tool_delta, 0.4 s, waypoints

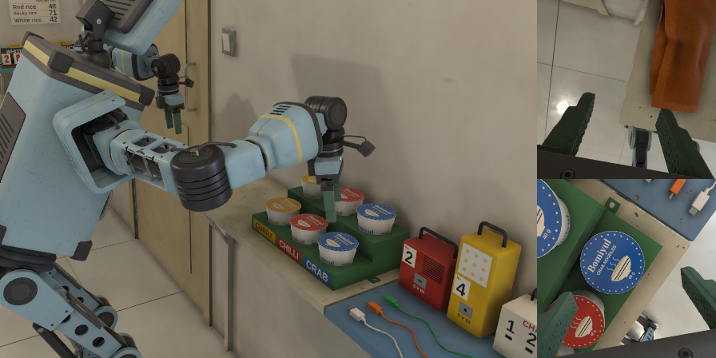R 160 516 1112, 16 99 -4, -21 -1 -98, 100. L -297 569 1813, 9 99 6, 54 0 -84, 60. Base. Camera 692, 1 38 92, 100 -3 0

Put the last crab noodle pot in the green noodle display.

R461537496500499500500 L500500500 B500500500
